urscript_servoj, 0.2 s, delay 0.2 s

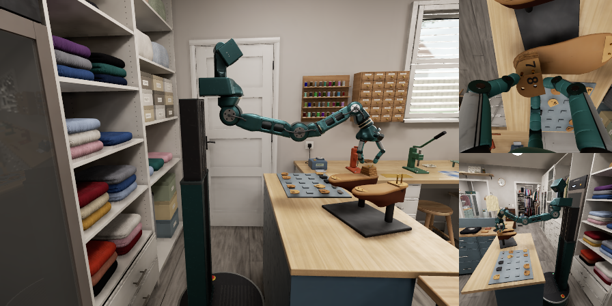R joints 7 70 51 -13 -83 -164, 711 -98 1159, -2 0 -100, -90 44 1, 39, tips 0 -39 152, 20 11 153, -18 11 152. Torso joints 737. Base. Camera 141 -1209 1433, -6 98 -21, 100 6 -2
servoj([0.1147, 1.2193, 0.8874, -0.2213, -1.4561, -2.8554])
rq_move(188)
set_thumb([0.000, -0.039, 0.152])
set_index([0.020, 0.011, 0.153])
set_middle([-0.018, 0.011, 0.152])
set_torso([0.737])
set_base([0.000, 0.000, 0.0000])

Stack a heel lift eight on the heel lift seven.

servoj([0.1346, 1.2603, 0.7574, -0.2321, -1.3852, -2.8581])
rq_move(213)
set_thumb([0.000, -0.027, 0.149])
set_index([0.009, 0.006, 0.148])
set_middle([-0.011, 0.007, 0.149])
set_base([0.000, 0.000, -0.0002])
